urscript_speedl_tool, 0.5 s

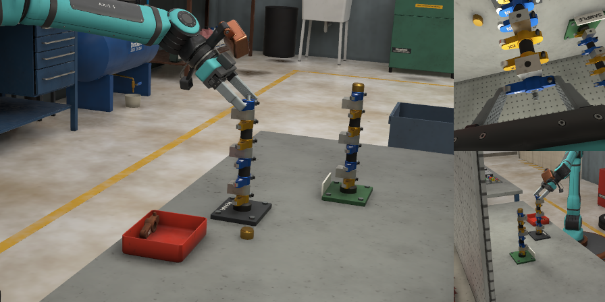R 60 343 1682, 73 64 -24, 32 0 95, 82. Camera 615, 1 26 96, 100 -5 0

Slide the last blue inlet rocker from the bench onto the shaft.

speedl(in_tool([-0.001, 0.000, 0.002, 0.00, 0.00, 0.00]), a=5)
rq_move(11)
